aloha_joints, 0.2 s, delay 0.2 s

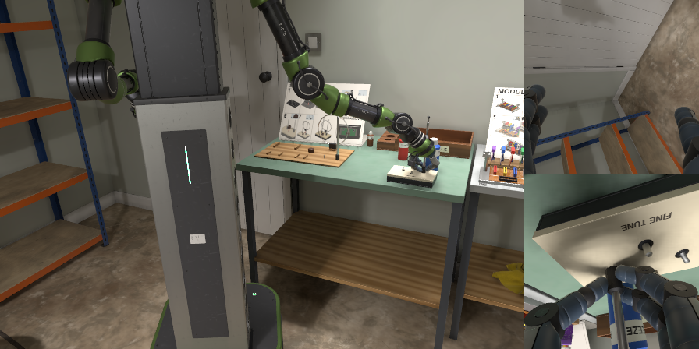R joints 88 16 53 -13 -22 -114, 152 -794 791, 46 -32 -83, 64 76 6, 3, tips 0 -10 143, 12 12 145, -12 9 145. L joints 1 -50 137 1 -67 -2, 315 222 991, 87 0 -50, -50 0 -87, 126, tips 0 75 145, 12 -74 147, -12 -74 147. Torso joints 746. Base. Camera -1258 -238 1367, 93 3 -37, 1 -100 -6
[0.026, -0.870, 2.395, 0.011, -1.176, -0.029, 1.00, 0.000, 0.075, 0.145, 0.012, -0.074, 0.147, -0.012, -0.074, 0.147, 1.537, 0.282, 0.925, -0.233, -0.389, -1.991, 0.03, 0.000, -0.010, 0.143, 0.012, 0.012, 0.145, -0.012, 0.009, 0.145, 0.746, 0.000, 0.000, 0.000]

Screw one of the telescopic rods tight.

[0.020, -0.870, 2.395, 0.008, -1.177, -0.023, 1.00, 0.000, 0.075, 0.145, 0.012, -0.074, 0.147, -0.012, -0.074, 0.147, 1.427, 0.245, 0.966, -0.785, -0.613, -1.184, 0.00, 0.000, 0.023, 0.121, 0.012, -0.017, 0.131, -0.012, -0.017, 0.131, 0.746, 0.000, 0.000, 0.000]
